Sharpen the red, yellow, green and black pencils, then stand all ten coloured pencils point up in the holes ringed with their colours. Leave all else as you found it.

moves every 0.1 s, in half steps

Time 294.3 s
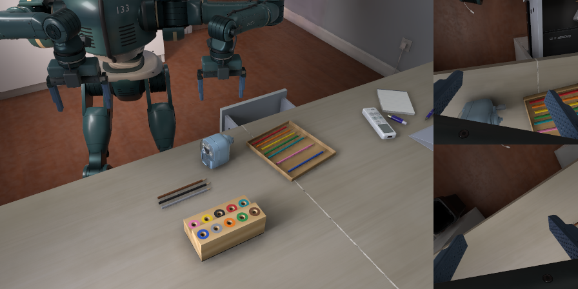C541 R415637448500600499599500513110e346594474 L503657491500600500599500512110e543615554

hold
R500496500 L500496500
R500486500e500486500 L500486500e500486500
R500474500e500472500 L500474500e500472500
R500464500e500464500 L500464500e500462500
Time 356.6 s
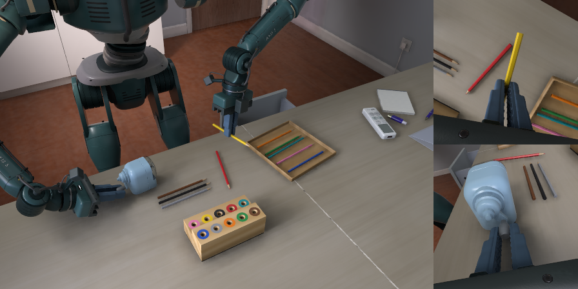C541 R438683417575542550555500417013e347620429 L507668458491598482576518562006e559581518

L464492487493536495500
L464492487493536495500
L462490486492536497500
L462490486490538495500
L464492487492538494500e489488467
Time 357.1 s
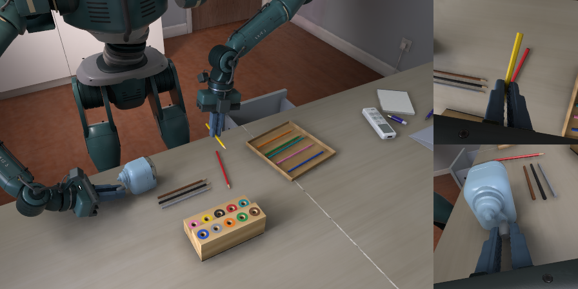C541 R438683417575542550555500417013e347620429 L497665455489597478594518530006e556580510

L464492487492536494500
L465494486492536494500
L462496486490536492500
L462494486490536492500
L462494486490536492500
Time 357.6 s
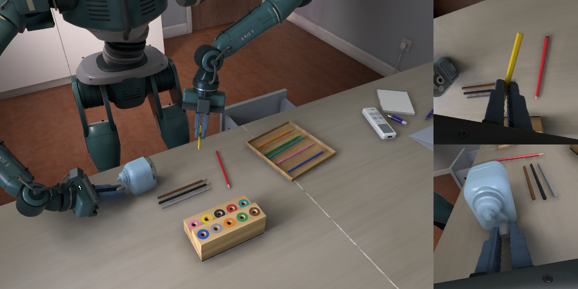C541 R438683417575542550555500417013e348620430 L487663451487596474599512495006e552578501

L462494486490536492500
L462496486490536492500e479490465
L465498486490534492500e476490465
L467502487492532491500
L474506489493528493500
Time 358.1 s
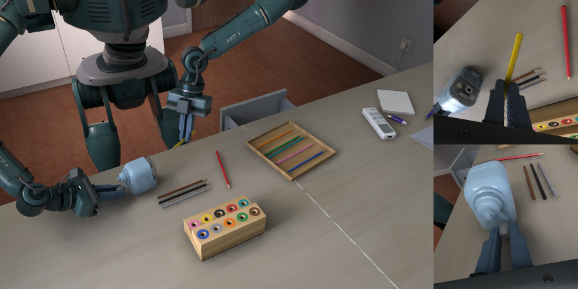C541 R438683417575542550555500417013e347620429 L477663447485594470592502462006e546577491

L482508492493522495500
L492506497
L497502500
L500500500500500500500
hold
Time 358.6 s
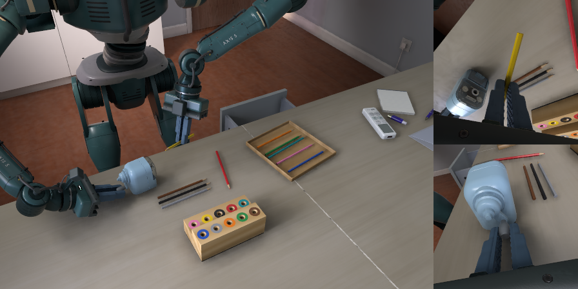C541 R438683417575542550555500417013e347620429 L475664446484594469589500455006e545577489

L500500500501502499500
L503506503506508495500
L506512503508516490500
L507516505510522488500
L507520505515526484500
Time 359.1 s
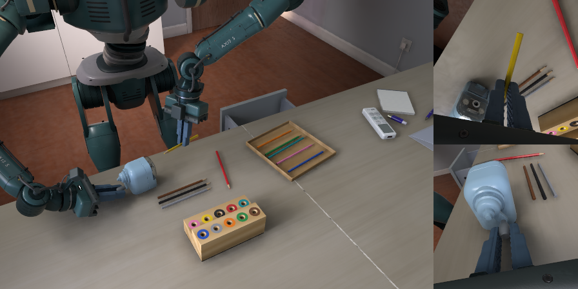C541 R438683417575542550556500417013e347620429 L476667447488597478582497443006e542575486

L504520504515530484500
L504520504516530485500
L503520503518530487500e474512475
L500520500518530487500e481522479
L497518500515528489500e477514478
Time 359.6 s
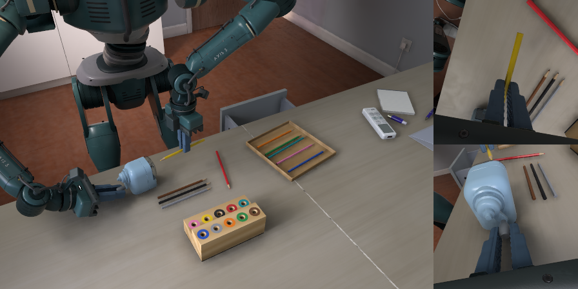C541 R438683417575542550555500417013e347620429 L477673448498600495562498421006e535576478

L493514498512524492500
L488510492507512496500
L481506488
L478502485500500500500
L478500485
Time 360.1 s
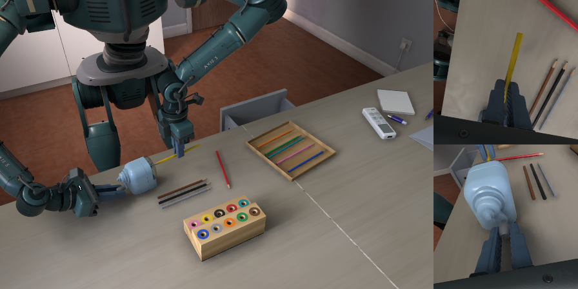C541 R438683417575542550555500417013e347620429 L472675445500600500555500417006e529578473

L474500483
L470500479
L467500479
L468500480
L479500486
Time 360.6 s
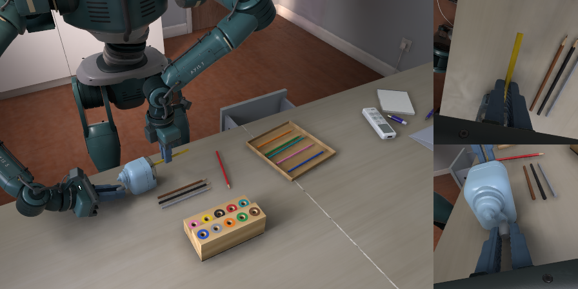C541 R438683417575542550555500417013e347620429 L464675440500600500555500417006e522581469

hold
hold
hold
L500500500500502500540
L500500500500502500540
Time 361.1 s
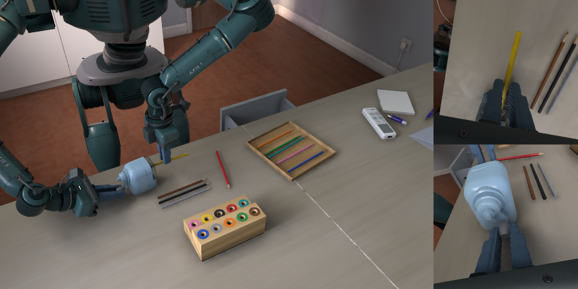C541 R438683417575542550555500417013e347620429 L464675440500600500554500416015e521581468

L500500500500500500540
L500500500500500500540
L500500500500500500540
L500500500500500500536
hold
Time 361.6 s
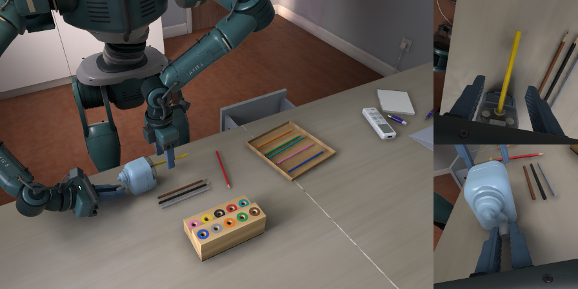C541 R438683417575542550555500417013e347620429 L464675439500600500555500416060e521581468

hold
hold
hold
L488502492
L467506479e464504481
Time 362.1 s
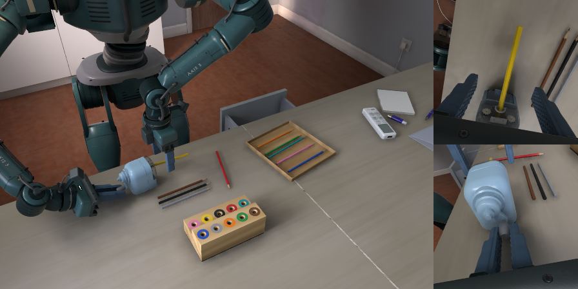C541 R438683417575542550555500417013e347620429 L462675438500600500555500416073e520582468

L449514465
L437520457
L435520459
L448514466
L466506477
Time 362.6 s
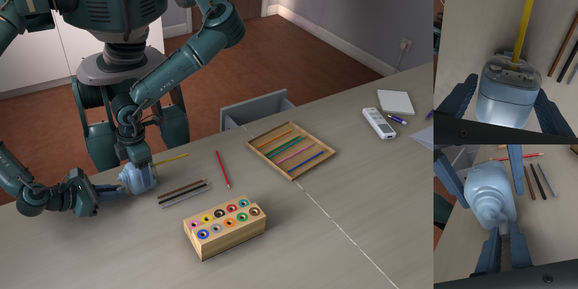C541 R438683417575542550555500417013e347620429 L446680428500600501555501416073e504588461

L486502491
hold
hold
L500500500499500499471
hold
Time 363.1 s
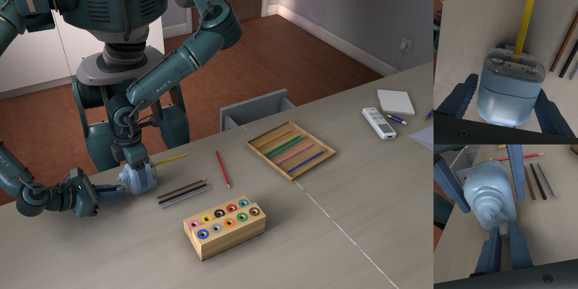C541 R438683417575542550555500417013e347620429 L445680428501600500555500416068e502589461

L500500500500500500500
hold
hold
hold
L500502500
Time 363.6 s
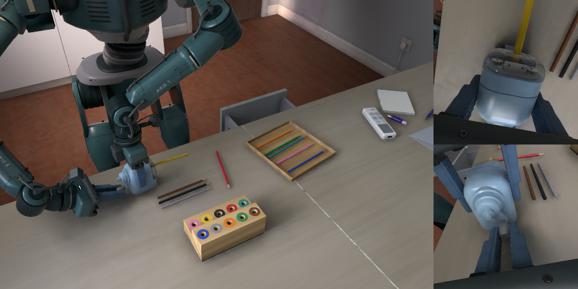C541 R438683417575542550555500417013e347620429 L445680428500600500555500416061e502589461

L501506499
R491500511 L501508499
R477502532
R471484543
R473456538
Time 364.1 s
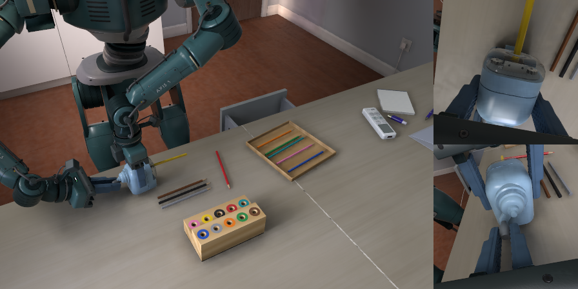C541 R434680424575543550555500417013e341618432 L445680427500600500554500416061e502589461

R488434516
R506426489
R521442467
R532472452
R535508449
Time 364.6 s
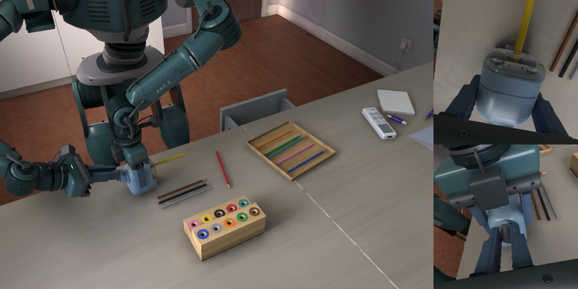C541 R438667417575542551556500417013e339612429 L445680427500600501555500416061e502589461

R527550459
R511572482
R492578510
R476562536
R467528549e462498518
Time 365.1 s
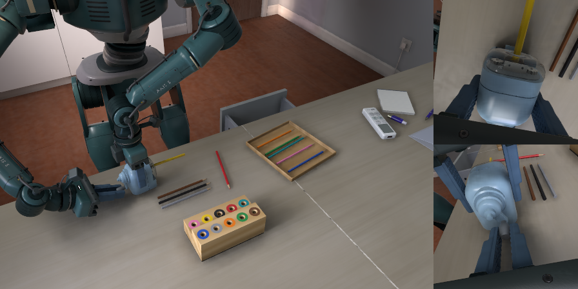C541 R437683418576542550555500417013e347621430 L445680427500600500554500416061e502589461

R465490551
R473452541
R489428518
R508424490
R521442467
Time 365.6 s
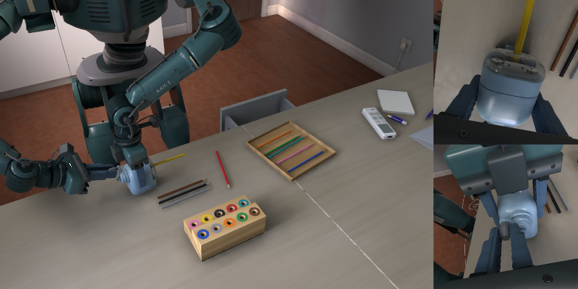C541 R434669423575543550555500417013e336613432 L445680427500600500554500416061e502589461

R532472452
R535510449
R526550460
R511572482
R492580510e521530508
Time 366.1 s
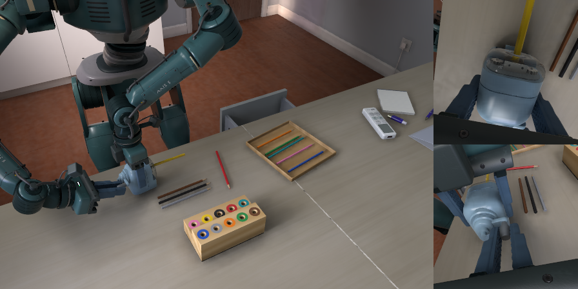C541 R440677414576542550555500417013e347618428 L445680427500600501554500416061e502589461

R477564537
R465530554
R466488552
R473452541
R488430516
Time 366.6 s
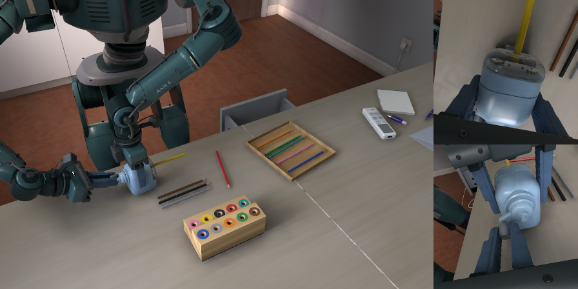C541 R433676425575543550555500417013e338617433 L445680427500600501554500416061e502589461

R506424489
R521444467
R530472453
R532508449
R526548457
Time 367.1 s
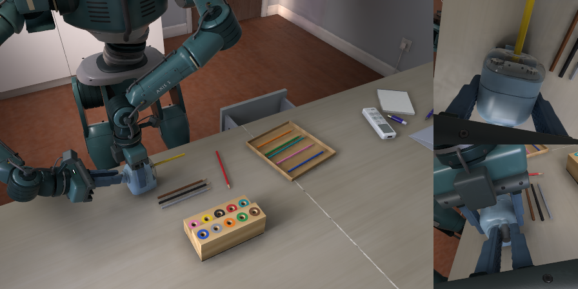C541 R439670415575542551556500417013e342614429 L445680427500600501555500416061e502590461

R511574482
R494578511e518530508
R477562537e489516515
R466528552
R466490552
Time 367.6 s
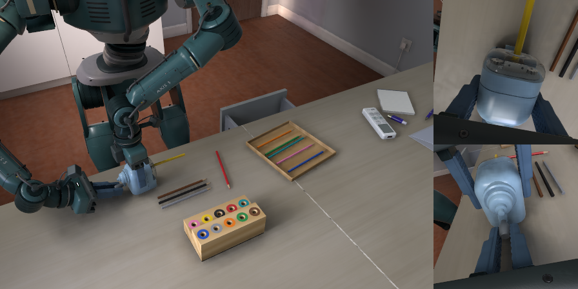C541 R435683421576542550555500417013e344620431 L445680427500600501554500416061e502590461

R473454541
R488430516
R506424489
R521444467
R530472453
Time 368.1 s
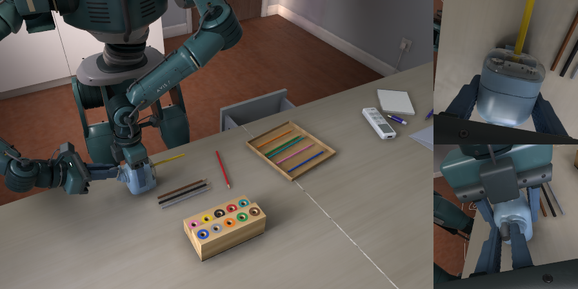C541 R436668421575543550556500417013e337612431 L445680427500600500555500416061e503590461

R533508451
R527548459
R512572481
R492578510e519530509
R476562536e491516517
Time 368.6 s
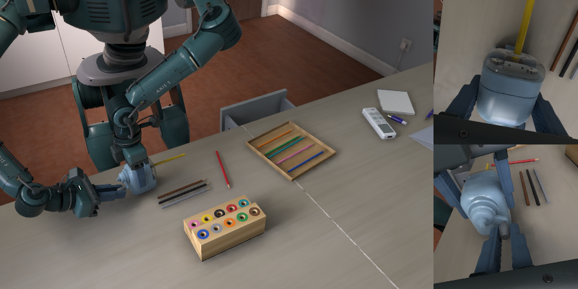C541 R439681416576542551555500417013e348620429 L445680427500600501554501416061e502590461

R466528552
R466490552
R474452540
R488430516
R506424489
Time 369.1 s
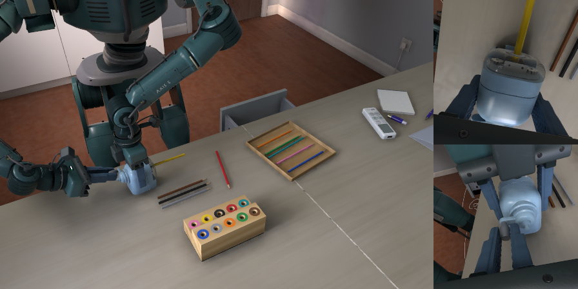C541 R433672425575543550555500417013e336615433 L445680427500600501554500416061e502590461

R521444467
R532472452
R534510448
R526550457
R511570482
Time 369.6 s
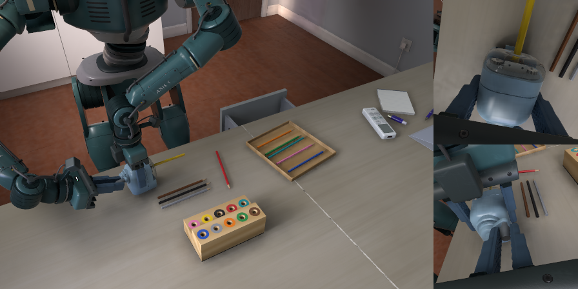C541 R440673413575542551556500417013e345617428 L445680427500600501555501416061e502590461

R491572514e515526508
R485556525
R491528517
R497510506
hold
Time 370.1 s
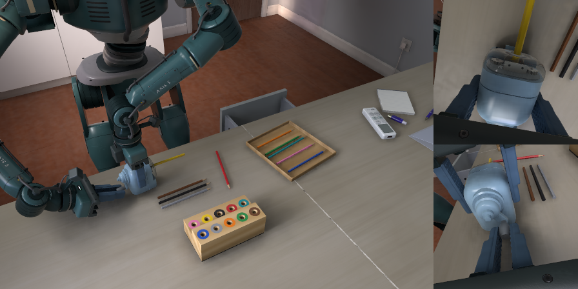C541 R438682417576542550555500417013e347621430 L445680427500600501555501416061e502590461

hold
hold
hold
R485504522
R470500544
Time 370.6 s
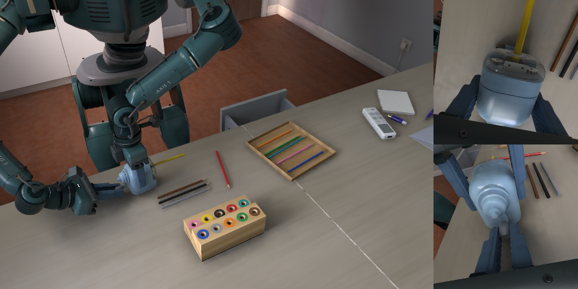C541 R436683420575542550555500417013e346621431 L445680427500600501555501416061e502590461

R471470545
R479442533
R497430503
R514432477
R528458456
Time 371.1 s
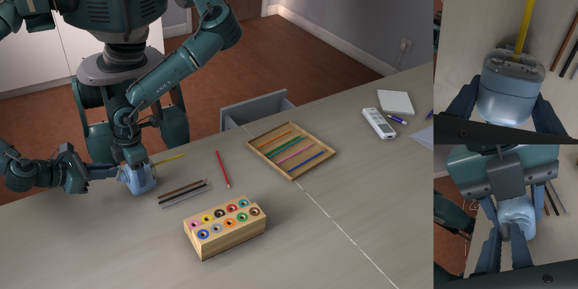C541 R435668422575543550556500417013e336613432 L445680427500600501555501416061e502590461

R534490448
R532532452
R523564468
R501576499e531532501
R485574525
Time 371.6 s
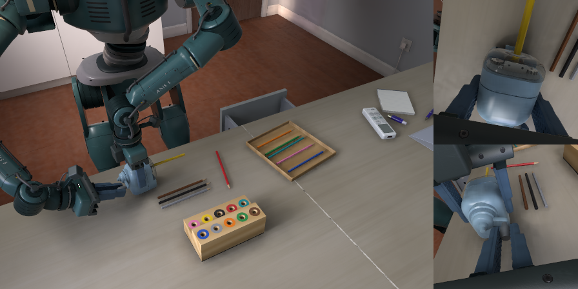C541 R439679415576542551555500417013e348619429 L445680427500600501555501416061e502590461

R471546545
R466512552
R471472545
R479440530
R497426503
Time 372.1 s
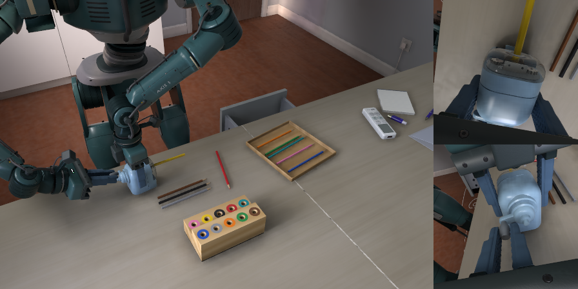C541 R433675425575543550555500417013e337616433 L445680427500600501554500416061e502590461

R514430477
R527458459
R535488449
R530528453
R521562467e552530488
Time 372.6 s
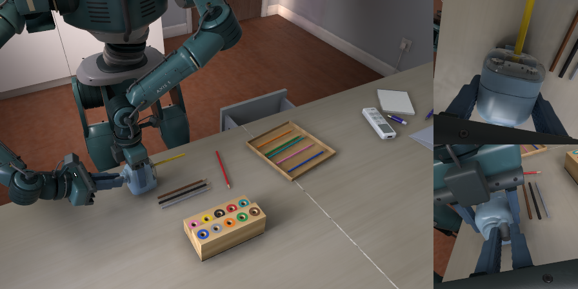C541 R440671414575542551556500417013e344616429 L445680427500600501555501416061e502590461

R502576496e531530501
R485572525
R470546547
R463510555
R470470547
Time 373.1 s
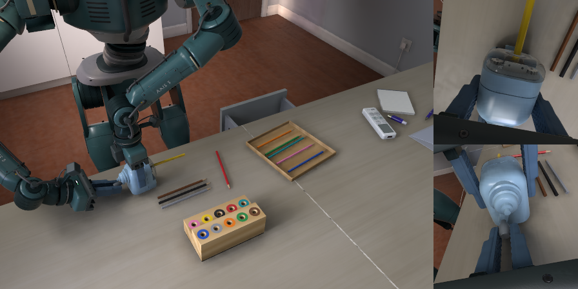C541 R434682423575543550555500417013e342620432 L445680427500600501554501416061e502590461

R479440530
R499426501
R514430477
R527458459
R533490451
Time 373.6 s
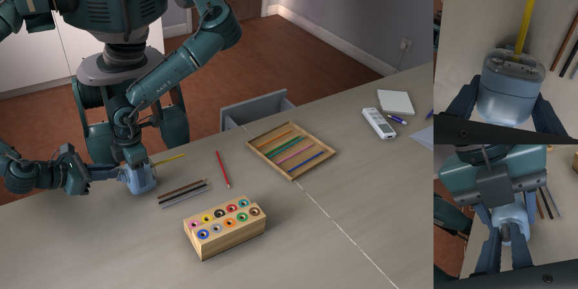C541 R437667419575542551556500417013e338613431 L445680427500600501555501416061e502590461

R530532453
R521564467e552532488
R503578497e531530501
R486574523
R471546545
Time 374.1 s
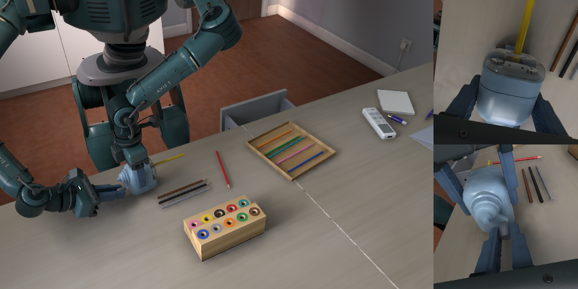C541 R438682417576542551556500417013e348621430 L445680427500600501555501416061e502590461

R466512552
R470472547
R479442530
R497426503
R514430477
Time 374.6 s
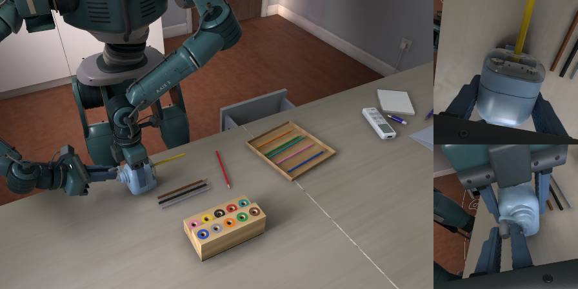C541 R434671424575543550555500416013e336615433 L445680428500600501554501416061e502590461

R527456459
R535488449
R530528453
R520560468e550530490
R503576497e530530503
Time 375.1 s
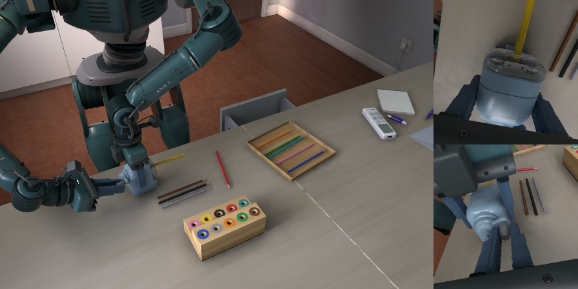C541 R440675413576542551556500417013e347618428 L445680427500600501555501416061e502590461

R486574523
R470546547
R463508555
R470468547
R480440529
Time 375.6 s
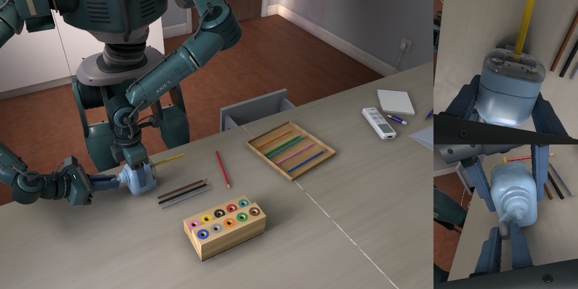C541 R433679425575543550555500417013e339619433 L445680427500600501554501416061e502590461

R497428503
R514430477
R527458459
R535490449
R532530452
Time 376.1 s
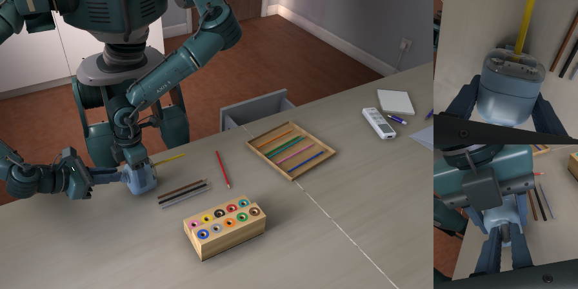C541 R439668416575542551556500417013e341615430 L445680427500600501555501417061e502590461

R520562468e550530490
R501572499
R486568521
R486542523
R494516511
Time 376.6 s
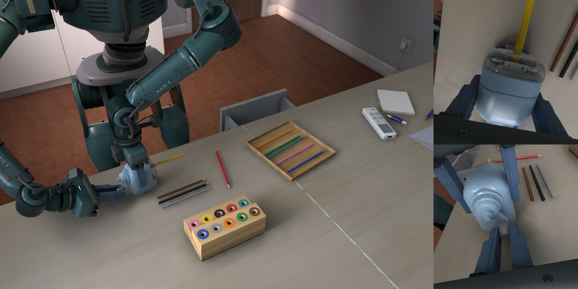C541 R438682416576542550555500417013e347622430 L445680427500600501555501416061e502590461

L500504500
L500500500497500500512
hold
R500502500
L501500499500500500500
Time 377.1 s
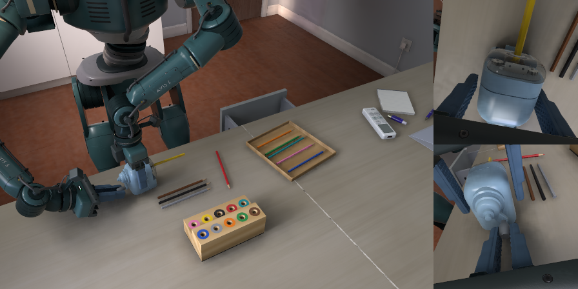C541 R438682417575542551556500417013e347622430 L445680428500600500555500416073e503589461

L504498502
L518496511e517486504
L533492521499500501500e539478510
L544486530498500504500e556478517
L549482533498500504500e560476521
